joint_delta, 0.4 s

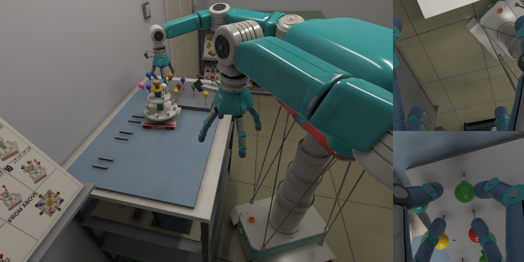R joints 75 71 -81 61 -78 80 3, 534 -515 975, 0 3 -100, -100 -3 -1, 45, tips 0 -29 123, 29 0 123, 0 29 123, -29 0 123. L joints 98 48 -69 100 -74 96 -16, 429 128 1125, 0 0 -100, 0 -100 0, 126, tips 0 73 123, 73 0 123, 0 -73 123, -73 0 123. Torso joints 479. Base. Camera 593 505 1473, -16 -75 -64, -97 24 -4

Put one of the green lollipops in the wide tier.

R474493492509482468487501t500500500i500500500m500500500r500500500 L500500500501500500500500t500500500 B500500500
